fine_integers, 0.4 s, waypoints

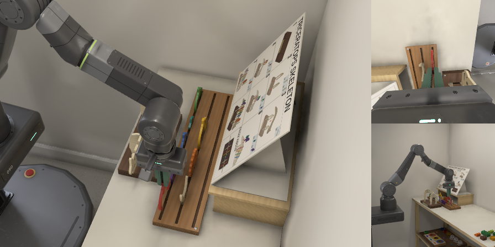R 637 -39 135, 1 0 -100, -100 -7 -1, 5. Camera 880 -601 1072, -20 62 -76, 95 32 0
63655,-3868,13534,-22967,21370,-117,493

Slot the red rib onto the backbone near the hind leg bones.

62635,-1886,19190,-24400,19708,-104,30
